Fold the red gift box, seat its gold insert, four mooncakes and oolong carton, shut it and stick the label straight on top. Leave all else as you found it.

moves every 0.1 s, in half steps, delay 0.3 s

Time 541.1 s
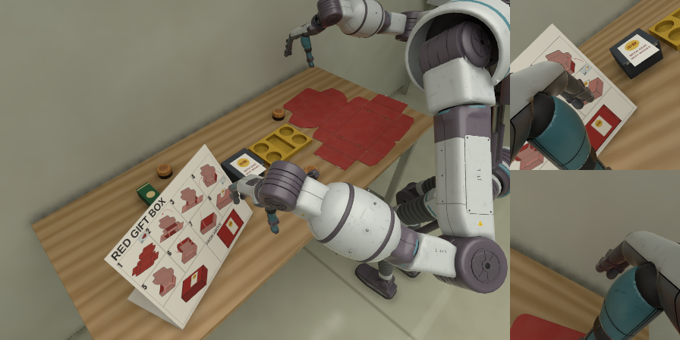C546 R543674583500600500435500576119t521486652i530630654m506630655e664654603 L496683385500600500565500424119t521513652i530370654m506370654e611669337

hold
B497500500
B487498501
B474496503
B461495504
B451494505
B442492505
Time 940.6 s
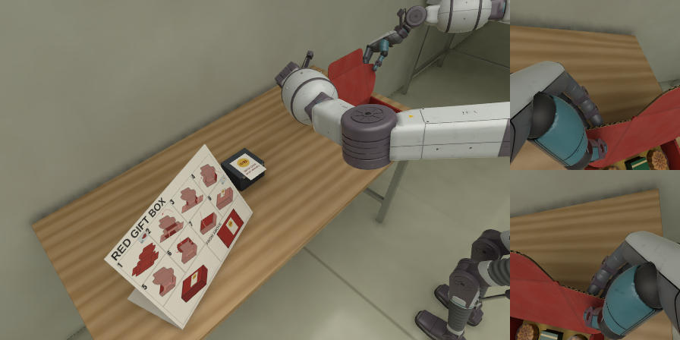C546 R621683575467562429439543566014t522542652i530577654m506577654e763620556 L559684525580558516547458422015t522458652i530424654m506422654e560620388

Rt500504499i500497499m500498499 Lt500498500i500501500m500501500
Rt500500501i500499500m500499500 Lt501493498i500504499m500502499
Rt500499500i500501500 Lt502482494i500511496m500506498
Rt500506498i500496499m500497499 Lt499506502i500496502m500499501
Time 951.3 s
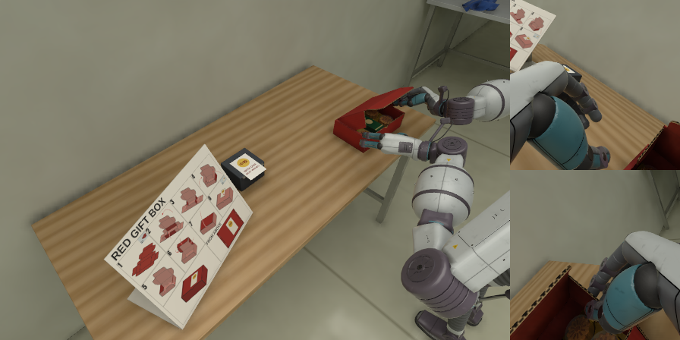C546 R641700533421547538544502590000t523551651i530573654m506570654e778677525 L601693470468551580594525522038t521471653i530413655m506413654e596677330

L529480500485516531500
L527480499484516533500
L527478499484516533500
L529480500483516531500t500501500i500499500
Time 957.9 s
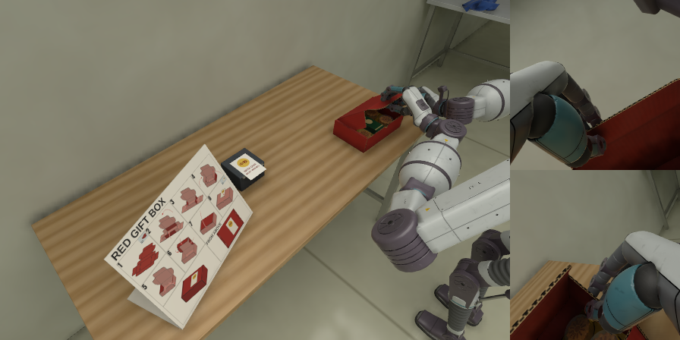C546 R641700533421548538544502590000t523551651i530573654m505570655e778677525 L618677501455553572528585455006t522455652i530430654m506426654e584673354

Lt500496499i500502499m500499500
Lt501488497i500507498m500502499
Lt501488497i500507498m500503499
Rt503520491m501497499 Lt501491497i500507498
Lt501491497i500508497m500502500
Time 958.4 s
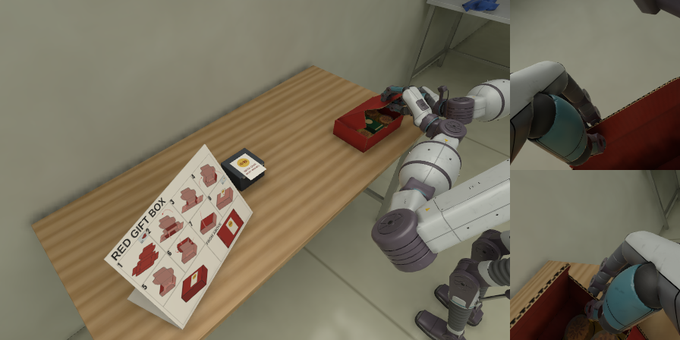C546 R641700533421548538544502590000t523551651i530573654m505570655e778677525 L618677501455553572528585455002t522452652i530431654m506428653e584673354

Li499509497
hold
Lt501490497
Li500509497m500502499
hold
Rt503517493i499489496m500498499
Rt502514495i499491497m500499500e504506493
R501502498498500501500t502509497i499494498e506514485
R501500498t501503499i500498499e505518481
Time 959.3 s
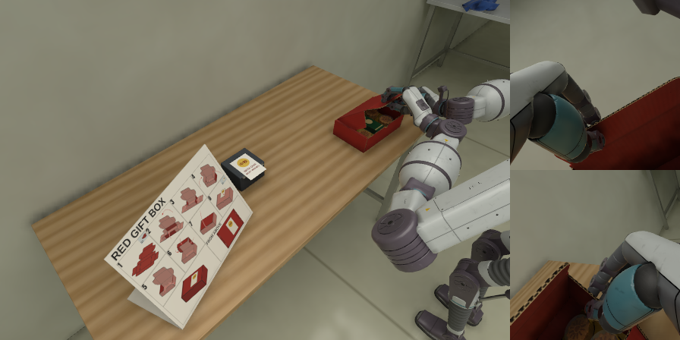C546 R641700533421548538544502590000t523552651i530573654m506571655e778677525 L618677501455553572528585455000t522450652i530431654m506431653e584673354

R499500498498502501500t500500499i501500500m500500499e504520480
R499500498498502501500i501500500m500500499e504520480
R501500496498502501500t500501500e504520480
R501500496498502501500t500501500m500501500e504520478
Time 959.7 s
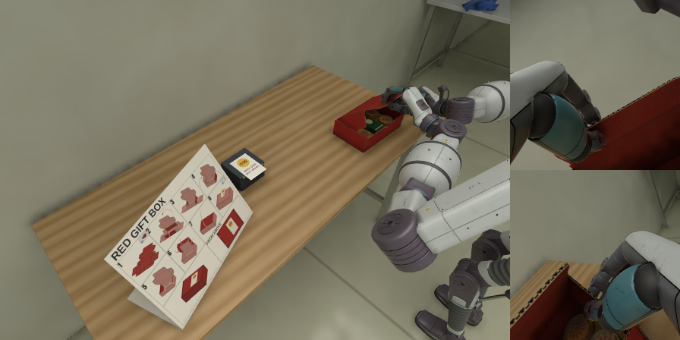C546 R641700533421548538545503589002t523550651i530574654m506571655e779680522 L618677501455553572528585455000t522450652i530431654m506431653e584673354

R501498498498502501500t500498500i500502500m500502500e500520477
R499500498498504499500t500492500i499506499m500508500e498522477
R499500496500504500500t499494501i499502500m500504500e497522474
R501500498499504502500t499493501i500503500m500504500e499522475
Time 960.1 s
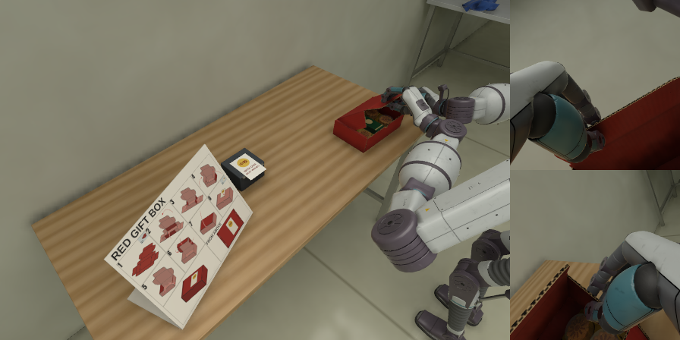C546 R641699533421548538546505589004t523550651i531576655m506573655e779683519 L618677501455553572528585455000t522450652i530431654m506431653e584673354

R501500498499504502500t499494501i500503500m500502500e499522475
R501502496499504502500t499491501i500506500m500505500e497524472
R504498495501504502500t499495501i500502500m500501500e500522471
R510502488t500494501i500504500m500503500e506520471
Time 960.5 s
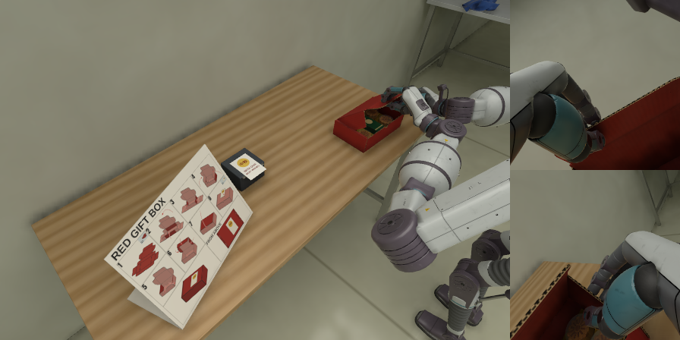C546 R641700532422548540548506587018t522541652i530580654m506579655e779689513 L618677501455553572528585455000t522450652i530431654m506431653e584673354

R513502483500502500500t500493500i500506500m500506500e511520468
R521502479i500505500e517522461
R525502478t500496500i500502500
R532504476i500499500
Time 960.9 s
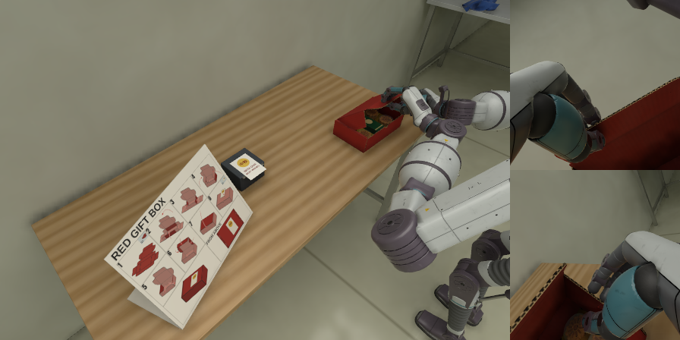C546 R642700530422547541550507587029t521534653i530585654m506582655e780692508 L618677501455553572528585455000t522450652i530431654m506431653e584673354

R538500482
R551498496
R561496511e565468512
R570494532502498499500e580448527
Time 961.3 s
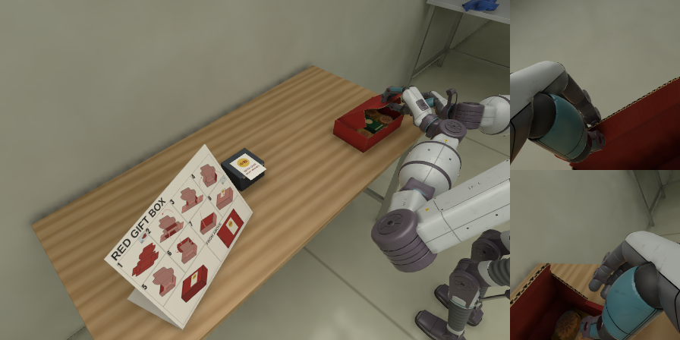C546 R649700525422547542550507586039t521529653i530588654m506587655e786695502 L618677501455553572528585455000t522450652i530431654m506431653e584673354

R571494543503494497500t500501500i500499500m500499500e586436533
R556492543504488493500t500503500e581430537
R536494535505480489500t501507499i500497499m500498499e565428541
R515494527510474486500t500501500i500498500m500499500e550428543
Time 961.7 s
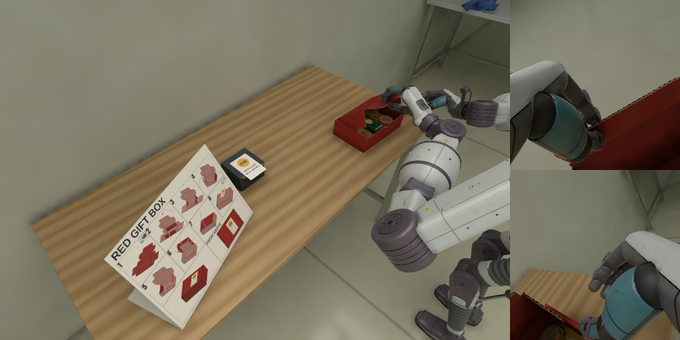C546 R663699530422548541549505587038t521529653i530587654m506587655e802685506 L618677501455553572528585455000t522450652i530431654m506431653e584673354

R502496521511468482500t500503500i500498500m500498500
R498494520512466480500t500498501i500502501m500499501
R496494520512466480500t500500501i500498500m500498500
R496496520511466482500t500503500
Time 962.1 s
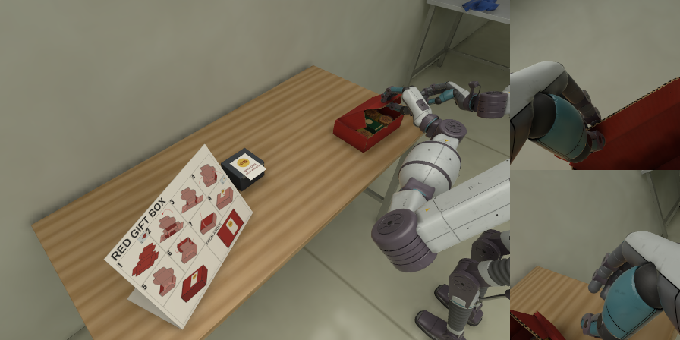C546 R667698536421553530533495594032t522533653i530585654m506586654e813671514 L618677501455553572528585455000t522450652i530431654m506431653e584673354

R496494520513466483500t500501500i500499500m500498500
R496494520513466483500t500501499m500499500
R495494519512466480500i500500501m500498500
R495496519512466480500t500502500i500499500m500499500e514434531
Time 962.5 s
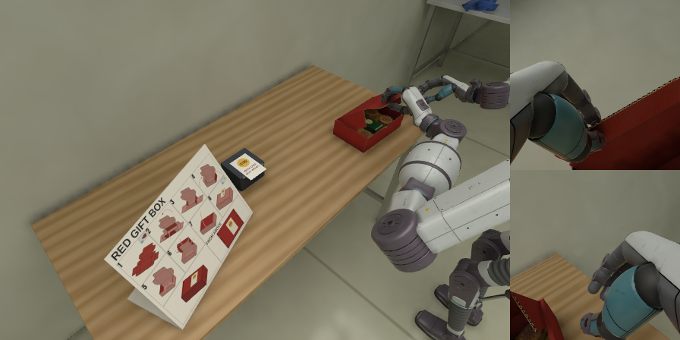C546 R666697539423561517509484598029t522534654i530584654m506584655e819658521 L618677501455553572528585455000t522450652i530431654m506431653e584673354

R495494517511468482500t500507499i500496499m500498499
R497496512507478490500t499500500i500498500m500499500
Rt500498500i500499500
hold
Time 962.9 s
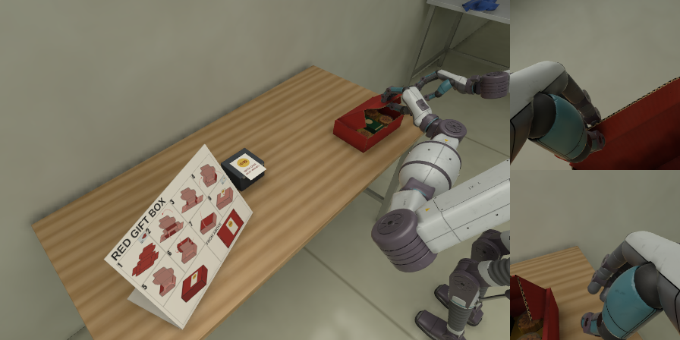C546 R666696543429570506484476596025t522536653i530583654m506582654e821646527 L618677501455553572528585455000t522450652i530431654m506431653e584673354

hold
R498498508504488493500t500501500i500499500m500499500
R494496515510474486500t500506499i500496499m500498499
R494494521511466482500t500502500i500498500m500499500
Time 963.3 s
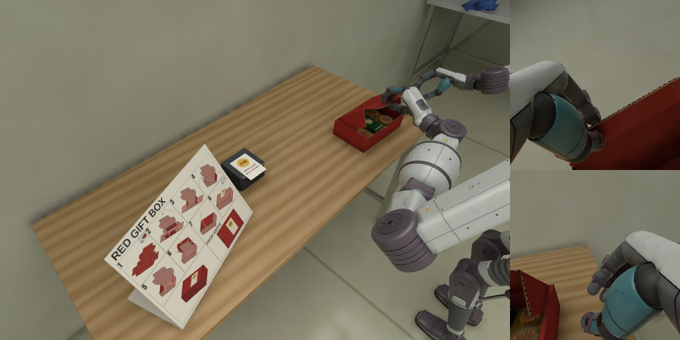C546 R665696543430571503479475595026t522535653i530581654m506581655e822644527 L618677501455553572528585455000t522450652i530431654m506431653e584673354

R493494519512466480500t500504499i500497499m500498499
R495494519512466480500t500498501i500501501m500500501
R493494517511466482500m500501500
R495494519511466482500t500504500i500498500m500499500
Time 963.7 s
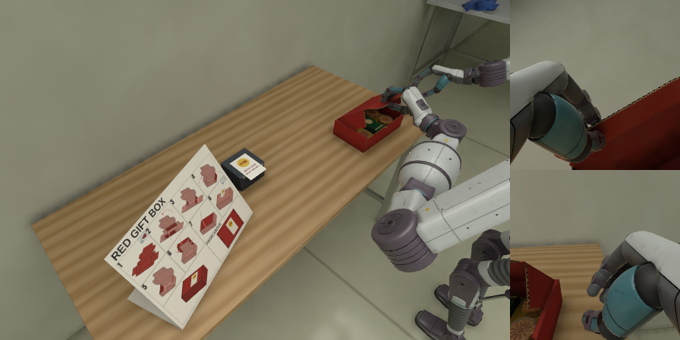C546 R665696546439579496458472586021t522538653i530579654m506580654e822636531 L618677501455553572528585455000t522450652i530431654m506431653e584673354

R493494519511466482500t500501500i500499500
R493494519513466483500t500502500i500498500m500499500
R491494516513466483500t500508498i500494499m500498499
R493494517512466480500t500501500i500497500m500498500
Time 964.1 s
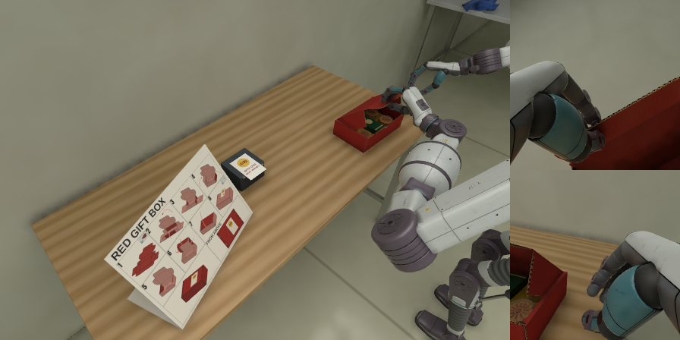C546 R664695549450586490438472573019t522539653i530578654m506579654e821631534 L618677501455553572528585455000t522450652i530431654m506431653e584673354

R491494518512468480500t500502500i500499500m500499500
R489494518512468480500t501507498i500496498m500497499
R485498517512466480500t500500501i500499500m500499500e458466530
R474500520514466481500t500498500i500501500m500501500e445472532
